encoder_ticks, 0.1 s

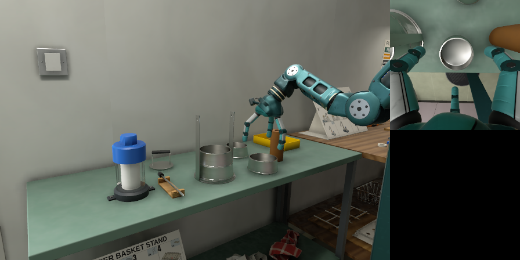R joints 116 28 86 37 -88 121, -79 -482 122, -3 -12 -99, -62 78 -7, 127, tips 0 -72 153, 62 36 153, -62 36 152. Torso joints 768. Base. Camera 831 -138 363, -79 -57 -22, -59 81 0
3370,2369,3031,2467,1047,3425,127,0,-72,153,62,36,153,-62,36,152,768,0,0,2048

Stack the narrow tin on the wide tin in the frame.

3363,2406,2894,2449,1082,3408,128,0,-72,153,62,36,152,-63,36,152,768,0,0,2048
